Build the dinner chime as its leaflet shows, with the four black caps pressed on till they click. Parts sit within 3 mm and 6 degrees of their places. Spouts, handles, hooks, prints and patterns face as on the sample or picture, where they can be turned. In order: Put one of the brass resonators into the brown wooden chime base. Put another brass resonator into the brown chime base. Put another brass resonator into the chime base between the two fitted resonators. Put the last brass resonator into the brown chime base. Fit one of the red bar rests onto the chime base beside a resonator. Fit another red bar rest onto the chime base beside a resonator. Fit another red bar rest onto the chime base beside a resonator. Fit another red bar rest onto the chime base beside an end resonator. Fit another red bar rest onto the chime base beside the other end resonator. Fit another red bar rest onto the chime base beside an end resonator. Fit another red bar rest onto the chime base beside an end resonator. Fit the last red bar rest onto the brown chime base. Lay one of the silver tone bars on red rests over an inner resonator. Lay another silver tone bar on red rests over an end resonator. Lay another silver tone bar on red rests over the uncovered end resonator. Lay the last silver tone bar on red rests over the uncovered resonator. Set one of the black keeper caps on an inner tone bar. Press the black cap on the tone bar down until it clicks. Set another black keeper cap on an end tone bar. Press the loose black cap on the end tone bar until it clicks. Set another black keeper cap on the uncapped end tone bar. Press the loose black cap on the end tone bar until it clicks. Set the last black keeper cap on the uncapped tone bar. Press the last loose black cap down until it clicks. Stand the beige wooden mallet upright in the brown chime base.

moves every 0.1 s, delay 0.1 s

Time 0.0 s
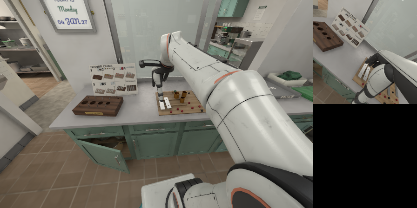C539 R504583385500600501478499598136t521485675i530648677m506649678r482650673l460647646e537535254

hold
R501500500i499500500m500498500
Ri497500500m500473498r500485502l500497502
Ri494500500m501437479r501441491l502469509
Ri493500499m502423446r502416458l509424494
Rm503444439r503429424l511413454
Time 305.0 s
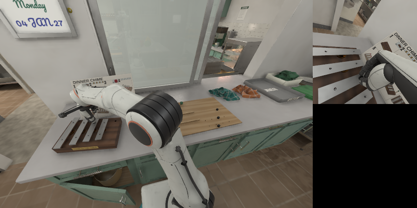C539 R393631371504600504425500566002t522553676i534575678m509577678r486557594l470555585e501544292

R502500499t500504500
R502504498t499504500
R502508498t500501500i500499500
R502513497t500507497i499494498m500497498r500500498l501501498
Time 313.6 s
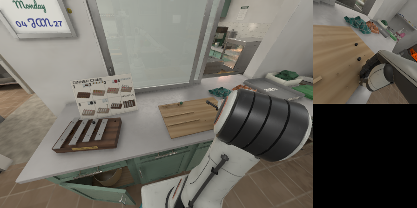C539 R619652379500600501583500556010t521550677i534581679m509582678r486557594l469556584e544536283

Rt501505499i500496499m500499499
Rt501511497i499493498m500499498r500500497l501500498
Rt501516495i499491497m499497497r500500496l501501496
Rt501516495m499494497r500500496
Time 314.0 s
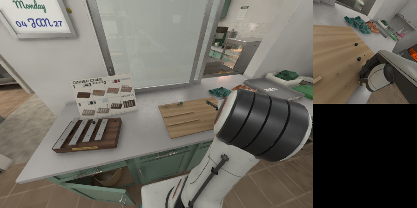C539 R619652379500600501583500556009t521550677i534580678m509581678r486557592l470556583e544536283

Rr500500496l501501496
Rt503513496r499500496l501501497
Ri498492498r499500496l500501497
Rr500501496l500500497
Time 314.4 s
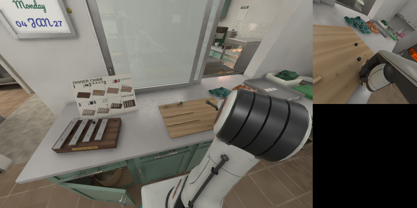C539 R619652379500600501583500556007t520552676i535579678m508580677r486557587l470558578e544536283

R499499499r500501496l500501497
R499496499
R499492500r500501497l500501497
R496487500
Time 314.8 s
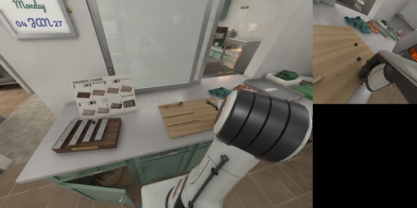C539 R619651379500600500583500556007t521552676i535579679m508580677r486558583l469559575e543536282

R484482499i497491497r500502498l500501498
R471478499
R460474499r499502498
R454473499
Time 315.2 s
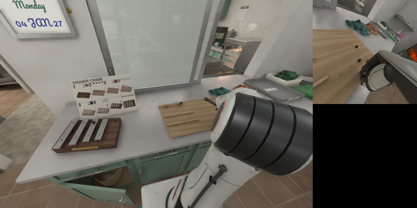C539 R610643379500600501583499556007t521552676i534580679m508580677r486560580l469560573e537534274

R452473498499499501500
R453473498
R451474499499499501500
R451477499
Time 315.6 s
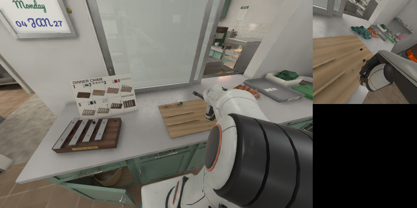C539 R590631378501600501583499556007t521552676i534580679m508580677r486560580l469560572e531535261

R450479499499499502500
R449481499
R448484499499498501500
R446487499
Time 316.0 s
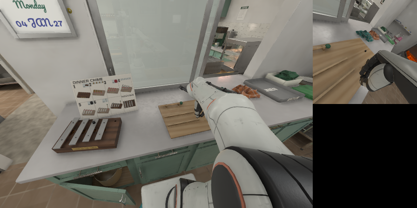C539 R568622377501600501582499557007t521552676i534580679m508580677r486560580l469560572e532536253

R445491499
R445494499499499502500
R445497498t503513496i498490496m500495498
R447499498
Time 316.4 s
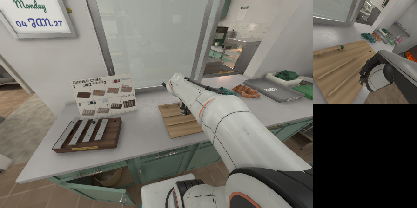C539 R544618376501600501581498558007t521552676i534580679m508580677r486560580l469560572e537536253

R445500499499499502500
R445500499
R445500499
R445500498499499501500
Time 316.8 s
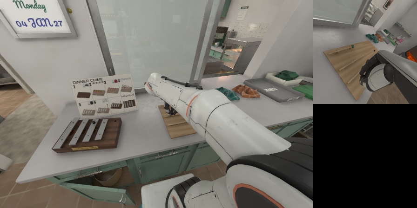C539 R521618376501600501581499559006t521552676i534579678m509580677r486560580l469560572e538535261

R445500499499498501500
R445500499
R445501499
R446501499
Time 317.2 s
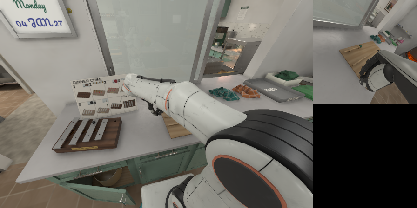C539 R496618375501600501580499560007t521552676i534579678m509580677r486560580l469560572e532534271

R446501498500499502500
R446502498
R447503498499498501500
R446503499
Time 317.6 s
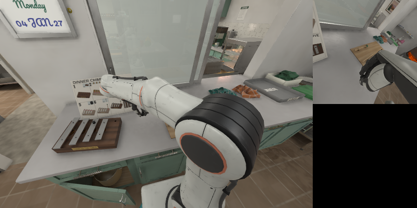C539 R473619374501600501580499560007t521552676i534579678m509580677r486560580l469560572e520536281

R447504499
R446506499
R447507498500499502500
R446508498t504513496i497489496m500496498
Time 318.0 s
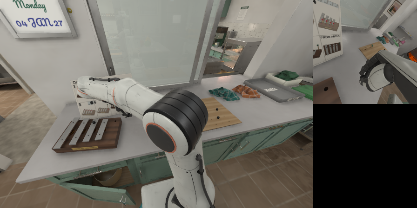C539 R449621373501600500579499561007t521552676i534579678m509580677r486560580l469560572e505542289

R447508499
R448509499500499501500
R450511499
R453513498
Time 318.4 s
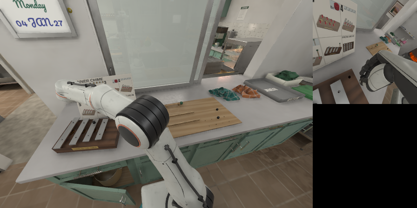C539 R426625372501600500579499562007t521551676i534579678m509580677r486560580l469560572e488552296

R463513498
R474512499
R487509500
R496506500
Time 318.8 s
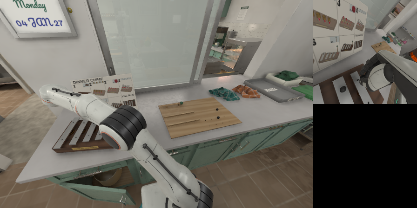C539 R411630372501600500579499562007t521551676i534579678m509580677r486560580l469560572e478561299

R501502500
R502500499500499501500
hold
hold
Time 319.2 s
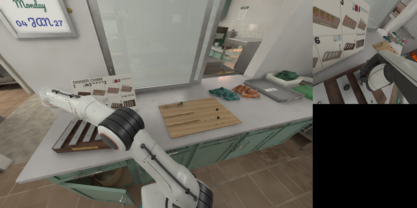C539 R410632372500600500578500562007t521551676i534579678m509580677r486560580l469560572e479560298

R501499500
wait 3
Rm500497499
hold
hold
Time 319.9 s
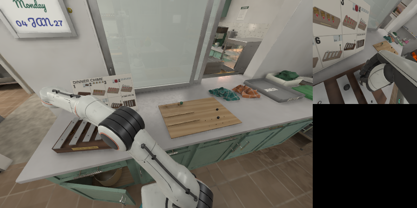C539 R410632372500600500578500562007t521551676i534579678m509580677r486560580l469560572e479560298

hold
hold
R503498499
hold
hold
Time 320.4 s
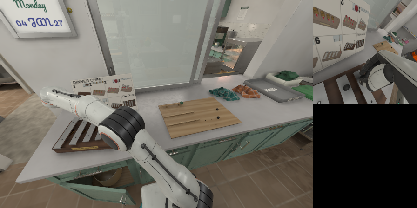C539 R411632372500600500578500562007t521551676i534579678m509580678r486560580l469560572e479560298

hold
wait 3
R501499499500500499500
R499500499499500498500
R498500499499500497500
